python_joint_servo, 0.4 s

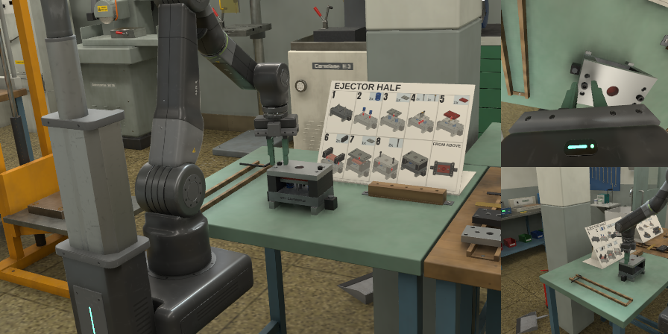R joints -5 24 101 0 55 163, 459 -34 120, 0 0 -100, 37 -93 0, 25. Torso joints 456. Base. Camera -932 -913 652, 78 54 -31, 55 -83 -8
arm.servo_j([-0.079, 0.413, 1.765, -0.003, 0.961, 2.847])
arm.gripper.move(0.025)
torso.move(0.456)
base.move(0.000, 0.000, 0.000)

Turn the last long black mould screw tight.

arm.servo_j([-0.086, 0.382, 1.735, -0.003, 1.023, 2.801])
